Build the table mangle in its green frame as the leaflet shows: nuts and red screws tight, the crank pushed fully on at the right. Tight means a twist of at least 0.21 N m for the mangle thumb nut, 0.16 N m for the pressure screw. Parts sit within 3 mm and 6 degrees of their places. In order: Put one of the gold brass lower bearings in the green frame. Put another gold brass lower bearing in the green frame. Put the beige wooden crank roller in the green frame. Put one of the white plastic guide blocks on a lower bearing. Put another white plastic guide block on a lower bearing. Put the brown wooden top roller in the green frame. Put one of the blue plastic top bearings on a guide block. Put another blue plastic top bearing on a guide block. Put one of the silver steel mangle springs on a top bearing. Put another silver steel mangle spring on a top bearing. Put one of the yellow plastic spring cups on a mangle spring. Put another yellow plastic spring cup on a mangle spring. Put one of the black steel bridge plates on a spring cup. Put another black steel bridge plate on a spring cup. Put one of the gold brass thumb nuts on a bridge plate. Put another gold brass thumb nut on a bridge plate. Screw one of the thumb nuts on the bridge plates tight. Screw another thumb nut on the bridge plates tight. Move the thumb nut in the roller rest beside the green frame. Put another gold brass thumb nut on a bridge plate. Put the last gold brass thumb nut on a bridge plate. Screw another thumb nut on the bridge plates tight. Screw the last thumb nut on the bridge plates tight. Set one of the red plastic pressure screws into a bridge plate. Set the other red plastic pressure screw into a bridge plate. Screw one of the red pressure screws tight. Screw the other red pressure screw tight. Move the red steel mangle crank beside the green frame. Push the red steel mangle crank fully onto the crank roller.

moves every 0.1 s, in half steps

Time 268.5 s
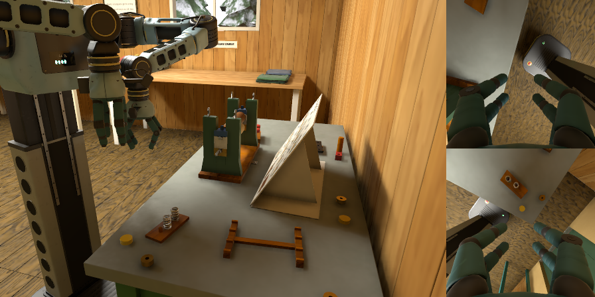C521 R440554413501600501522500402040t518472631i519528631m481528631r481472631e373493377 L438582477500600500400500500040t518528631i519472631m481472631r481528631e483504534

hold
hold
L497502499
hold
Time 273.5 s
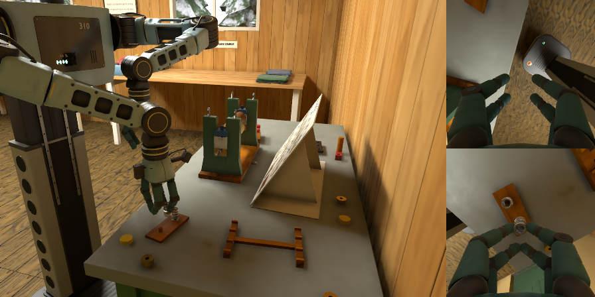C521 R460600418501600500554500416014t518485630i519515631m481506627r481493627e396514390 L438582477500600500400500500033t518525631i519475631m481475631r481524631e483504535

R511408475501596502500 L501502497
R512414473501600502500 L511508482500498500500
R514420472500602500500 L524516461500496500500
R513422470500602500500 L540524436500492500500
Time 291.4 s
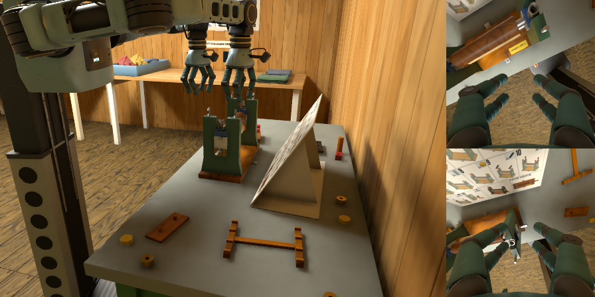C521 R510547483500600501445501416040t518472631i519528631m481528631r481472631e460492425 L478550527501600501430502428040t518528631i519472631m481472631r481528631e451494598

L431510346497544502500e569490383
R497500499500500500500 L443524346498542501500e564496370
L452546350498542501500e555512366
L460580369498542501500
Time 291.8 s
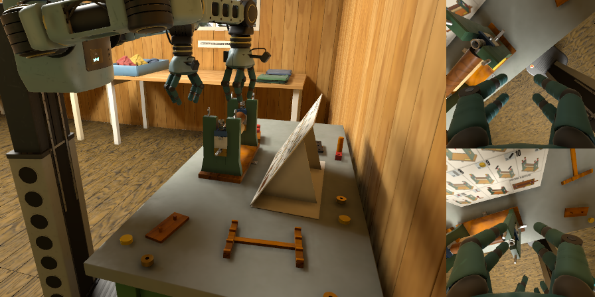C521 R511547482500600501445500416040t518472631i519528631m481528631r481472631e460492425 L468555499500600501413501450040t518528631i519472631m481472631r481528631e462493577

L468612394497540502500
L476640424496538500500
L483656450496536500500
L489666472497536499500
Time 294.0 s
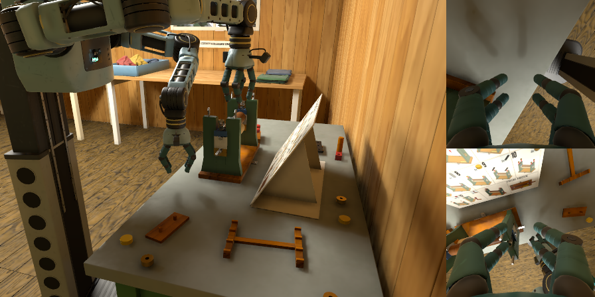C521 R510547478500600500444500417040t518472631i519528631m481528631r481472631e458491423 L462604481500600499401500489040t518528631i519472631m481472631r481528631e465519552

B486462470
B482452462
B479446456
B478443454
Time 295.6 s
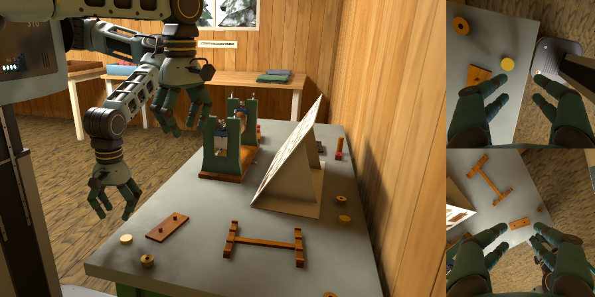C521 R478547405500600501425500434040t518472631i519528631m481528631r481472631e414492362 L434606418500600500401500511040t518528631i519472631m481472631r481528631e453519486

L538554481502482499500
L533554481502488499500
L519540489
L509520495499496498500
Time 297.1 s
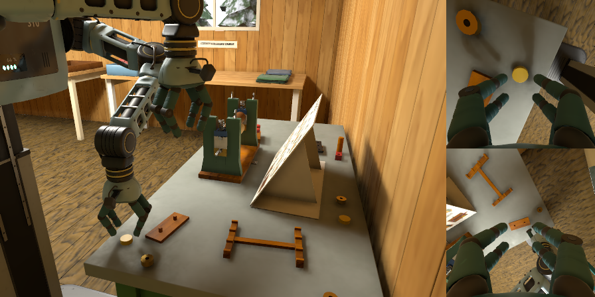C521 R478547405500600501425500434040t518472631i519528631m481528631r481472631e414492362 L440614415500600500400500503040t518528631i519472631m481472631r481528631e450525482

L501522502
L501528502
L498526501
L498518501
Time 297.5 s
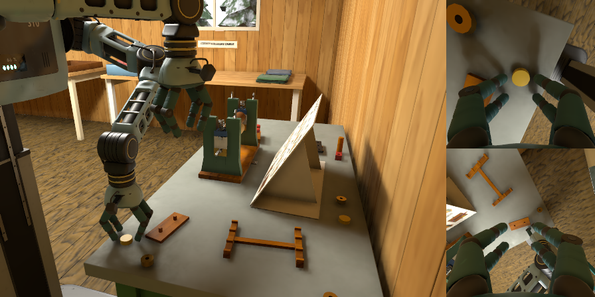C521 R478547405500600501425500434040t518472631i519528631m481528631r481472631e414492362 L440618415500600500400500504040t518528631i519472631m481472631r481528631e449527482

hold
hold
Lt500494500i500506500m500505500r500494500
Lt500488500i500512500m500511500r500488500
Lm500511500
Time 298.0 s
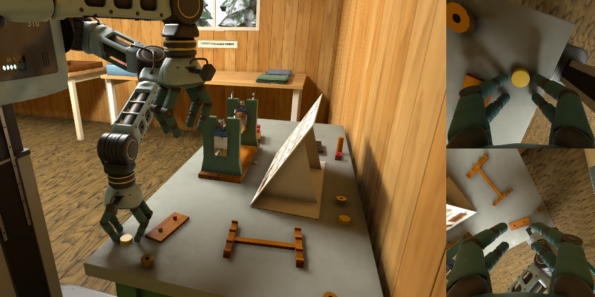C521 R478547405500600501425500434040t518472631i519528631m481528631r481472631e414492362 L440618415500600500400500504036t518525631i519473631m481474631r481527631e449527482

Lt500490500i500512500m500511500r500488500
Lt500498499i500504498m500502499r500498499
Lt500493497i500512496m500507497r500493497
Lt500488495i500520492m500513494r500487493
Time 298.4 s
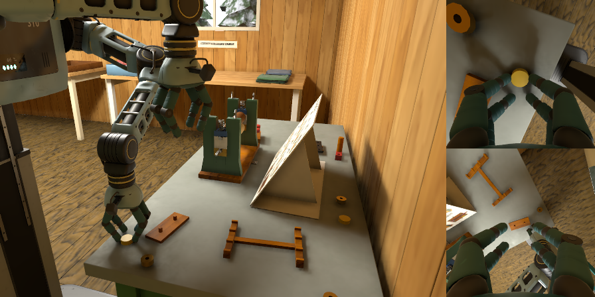C521 R478547405500600501425500434040t518472631i519528631m481528631r481472631e414492362 L440618415500600499400500504025t518519631i519478631m481484630r481516630e449527482

Lt500486494i500522491m500515493r500484492
L498500501t500485495i500524491m500513495r500486494
L498476501501498502500r500492497
L503446505503496501500r500494498
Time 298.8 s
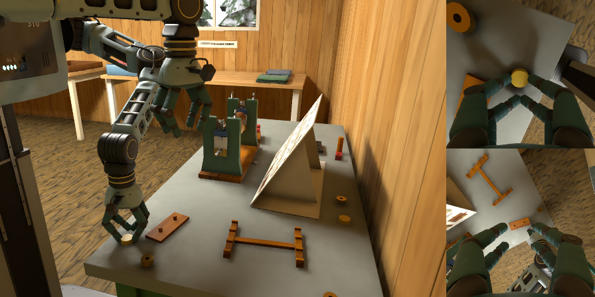C521 R478547405500600501425500434040t518472631i519528631m481528631r481472631e414492362 L440617416500600500400500503023t518518630i519479631m481494626r481506626e449526482

L518414520502492499500
L534398536500486500500
L553388553500482500500
L562386561501478502500
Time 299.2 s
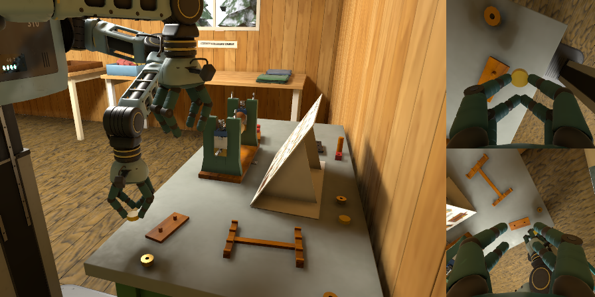C521 R478547404500600501425500434040t518472631i519528631m481528631r481472631e414492362 L445601421500600499400500497023t518518631i519479631m481494626r481506626e454517491

L568384567503476501500
L571384568503474501500
L572384570503472501500
L573386572503472501500
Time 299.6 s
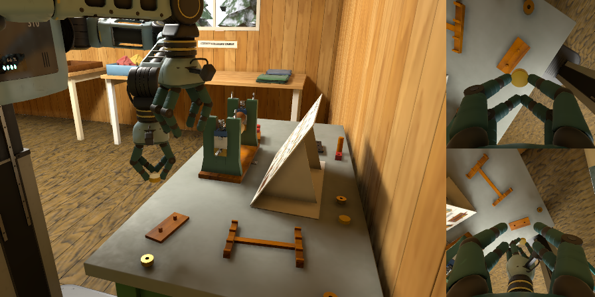C521 R478547405500600501425500434040t518472631i519528631m481528631r481472631e414492362 L457582432500600499402500482023t518518631i519479631m481494626r481506626e457506505

L573388572503472501500
L573386572503474501500
L572386570500476500500
L569388569500476500500
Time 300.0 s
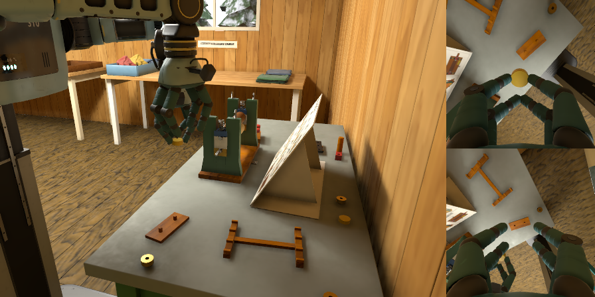C521 R478547405500600501425500434040t518472631i519528631m481528631r481472631e414492362 L470562444500600500405500467023t518518631i519479631m481494626r481506626e455498518

L560402562503480501500
L549420550503486501500e485462531
L531450531503492501500e491476517
L515476514
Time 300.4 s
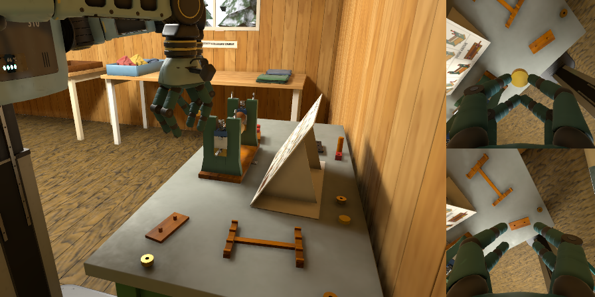C521 R478547405500600501425500434040t518472631i519528631m481528631r481472631e414492362 L478549453500600500409500459023t518518631i519479631m481494626r481506626e453492525

hold
hold
hold
B501500501
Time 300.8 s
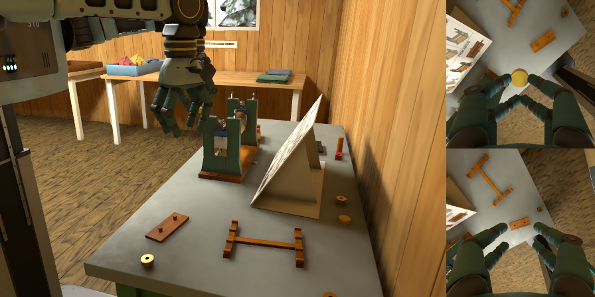C521 R478547405500600501425500434040t518472631i519528631m481528631r481472631e414492362 L479547454499600500409500458023t518518631i519479631m481494626r481506626e453492525

B503503509
B508509523
B514515540
B520520554
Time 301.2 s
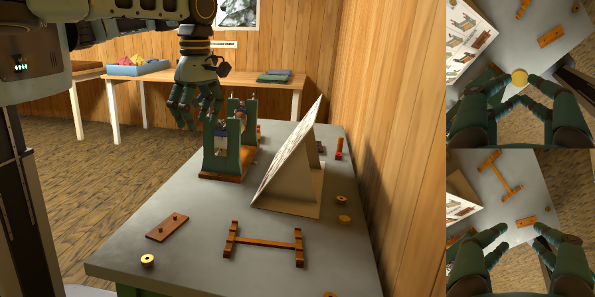C521 R487547417500600501431501428040t518472631i519528631m481528631r481472631e423492369 L484547466500600501413500451023t518518631i519479631m481494626r481506626e452492533

B523524564
B524526569
B524527570
B522525566
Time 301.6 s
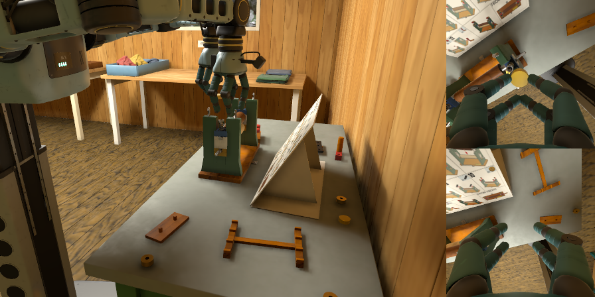C521 R502547449500600501445500417040t518472631i519528631m481528631r481472631e451492392 L491547496499600500423500436023t518518631i519479631m481494626r481506626e447492559

B519521557
B515516544
B510510528
B505504513
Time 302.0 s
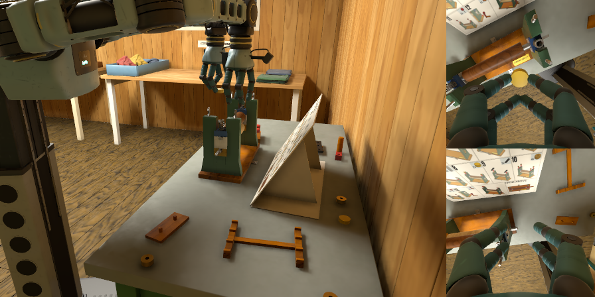C521 R510547475500600500457500410040t518472631i519528631m481528631r481472631e467491410 L492547521499600500433499426023t518518631i519479631m481494626r481506626e440492575

B507501510
B515500519
B525501532
B535501544
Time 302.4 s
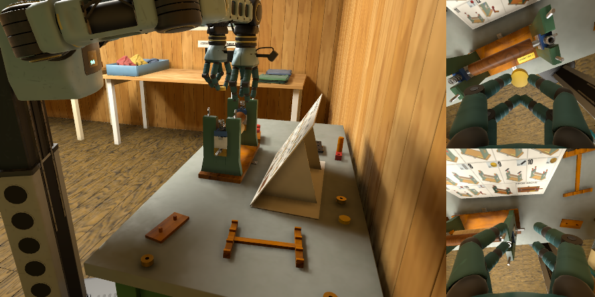C521 R514546481500600501462501408040t518472631i519528631m481528631r481472631e476492416 L494547526500600500437500423023t518518631i519479631m481494626r481506626e440492579

B542502553
B547502559
B548503562
B548503562
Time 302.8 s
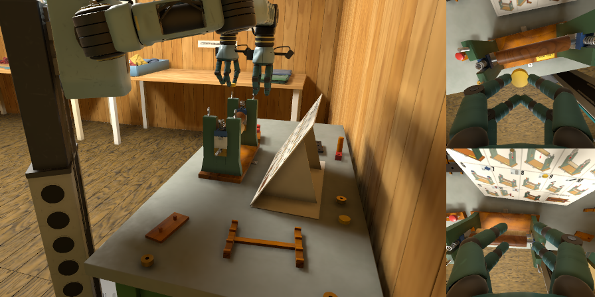C521 R531547508499600501478500403040t518472631i519528631m481528631r481472631e502492437 L503547549499600500450500413023t518518631i519479631m481494626r481506626e440492592

B544503558
B539502550
B531501540
B522501528
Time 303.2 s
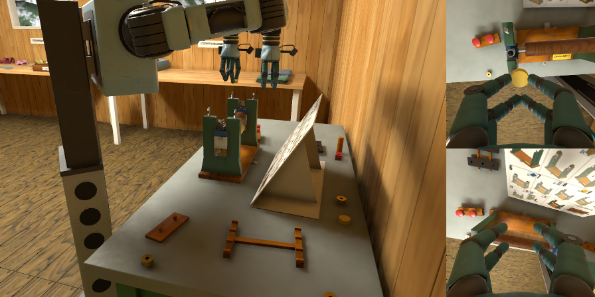C521 R540547534499600500492500400040t518472631i519528631m481528631r481472631e522491459 L507547570499600500464500407023t518518631i519479631m481494626r481506626e437492603

B512500515
hold
hold
hold
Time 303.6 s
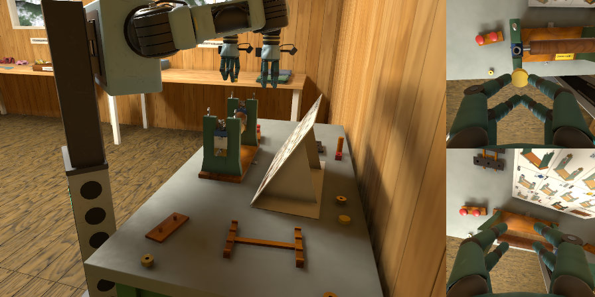C521 R541547538500600501495500400040t518472631i519528631m481528631r481472631e526492463 L506547574499600500466500406023t518518631i519479631m481494626r481506626e437492605

hold
hold
hold
hold
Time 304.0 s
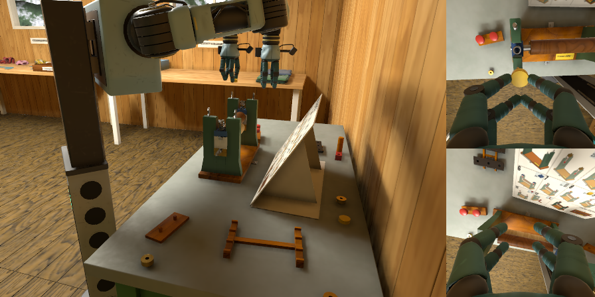C521 R540547539500600500495500400040t518472631i519528631m481528631r481472631e526492463 L506547574499600500466500406023t518518631i519479631m481494626r481506626e437492605

R501502490
R513500465500506500500
R526500432500514500500
R543500393500524500500
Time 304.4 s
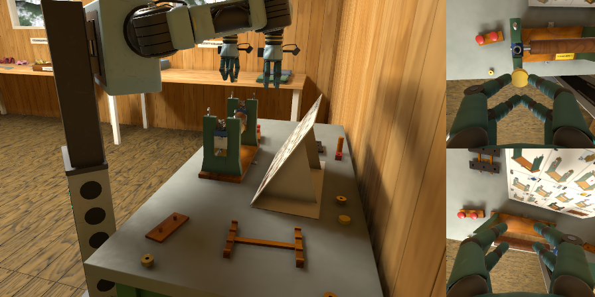C521 R543547532500600501490501400040t518472631i519528631m481528631r481472631e527491459 L506547574500600500466500406023t518518631i519479631m481494626r481506626e437492605

R551498366500532500500
R557498353500538500500
R557498349498542501500
R557500349499544503500
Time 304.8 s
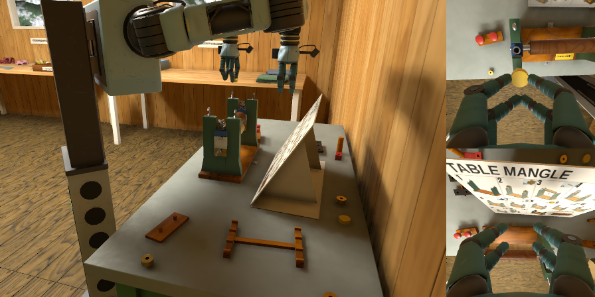C521 R552546508500600501469501405040t518472631i519528631m481528631r481472631e529491437 L506547574499600500466500406023t518518631i519479631m481494626r481506626e437492605

R557500349499546503500
R559498348498548501500e475504390
R560498347498550501500e469502400
R559500348498552501500
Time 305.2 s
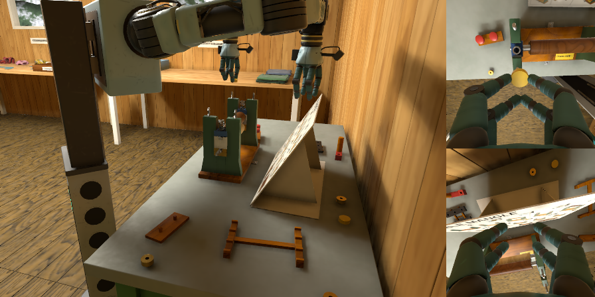C521 R562545483500600502444501417040t518472631i519528631m481528631r481472631e526493418 L506547574499600500466500406023t518518631i519479631m481494626r481506626e437492605

R559504348498552501500
R559514348498554501500
R558526350498554501500
R556550358498554501500
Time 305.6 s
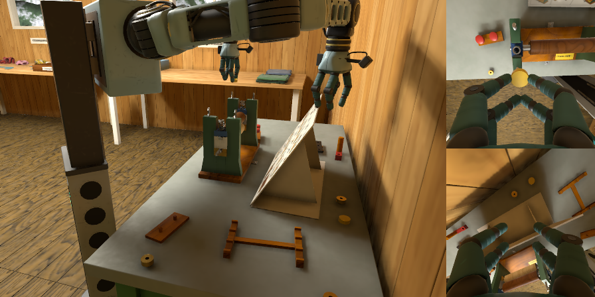C521 R572548458500600502421501438040t518472631i519528631m481528631r481472631e520496404 L506547574500600500466500406023t518518631i519479631m481494626r481506626e437492605

R552572368497552499500
R543602389497550499500
R535622407497550499500e491526484
R524642433498548501500e501526497
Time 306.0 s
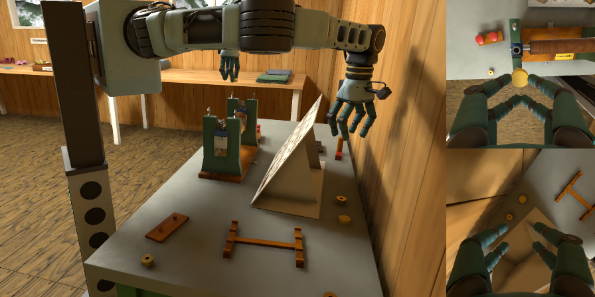C521 R579564440499600501407500464040t518472631i519528631m481528631r481472631e516501398 L506547574500600500466500406023t518518631i519479631m481494626r481506626e437492605

R518652455499548498500
R511660475499544498500
R505662488499542498500
R502660495499538498500
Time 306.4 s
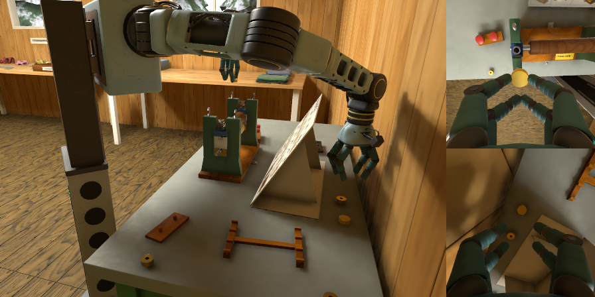C521 R581587436499600500401499486040t518472631i519528631m481528631r481472631e519507402 L506547574500600500466500406023t518518631i519479631m481494626r481506626e437492605

R499654498501534497500
R499634498501526497500
R500606500501516497500
R500568500
